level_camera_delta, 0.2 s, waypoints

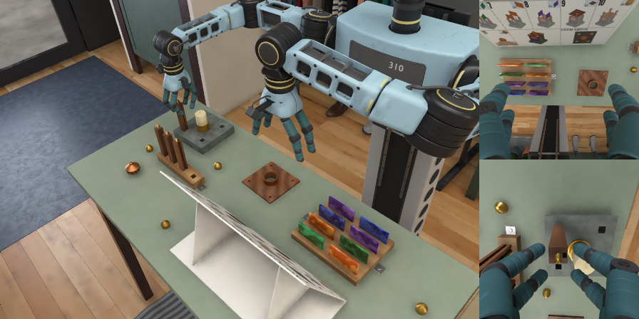R -259 760 1102, 0 100 0, 70 0 72, 32, tips 19 -24 131, 19 24 131, -19 23 131, -19 -23 131. L 38 581 692, 0 100 0, -67 0 74, 112, tips 19 66 131, 19 -66 131, -19 -66 131, -19 66 131. Base. Camera 895, -6 67 74, 100 10 0

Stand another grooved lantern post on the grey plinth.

R500475497500500500499i500499500m500501500r500499500 L500500500500500500500 B500500500
